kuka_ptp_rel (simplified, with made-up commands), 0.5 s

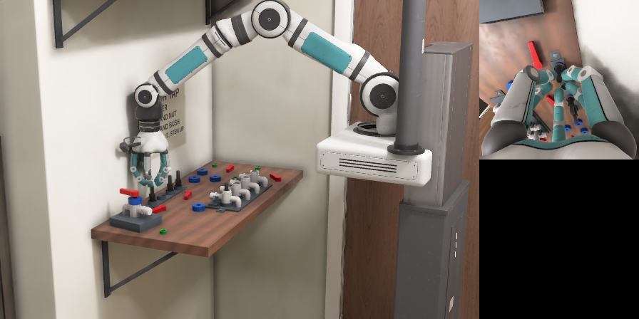R joints -19 51 77 0 53 86, 671 206 78, 0 0 -100, 39 -92 0, 24, tips 0 -20 147, 19 -6 147, 12 16 146, -12 16 146, -19 -6 146. Torso joints 705. Base. Camera -485 1873 666, 45 -86 -25, -89 -46 0

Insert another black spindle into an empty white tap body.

PTP_REL {A1 0.00, A2 1.44, A3 -0.05, A4 0.00, A5 -1.40, A6 0.00}
GRIP(24.2)
